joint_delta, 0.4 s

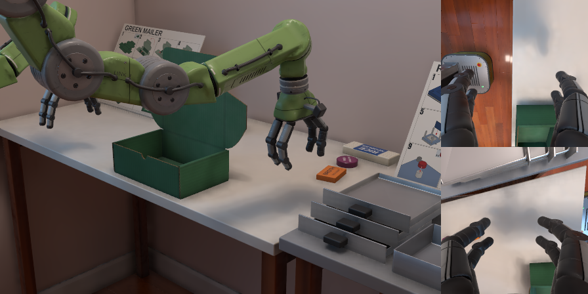R joints 15 29 32 46 138 123 -45, 642 -343 903, 12 -3 -99, -97 20 -12, 75, tips 19 -46 147, 18 45 147, -18 45 146, -18 -46 146. L joints 13 -18 68 65 120 148 -73, 471 286 903, 3 0 -100, 100 0 3, 126, tips 19 74 147, 18 -73 147, -18 -74 147, -18 74 146. Torso joints 717. Base. Camera -405 -1137 1373, 67 66 -33, 70 -71 -1

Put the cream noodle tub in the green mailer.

R499512489491505491506499t500500500i500499500m500500500r500500500 L499511493492501498503500t500500500i500500500m500500500r500500501 B523496507
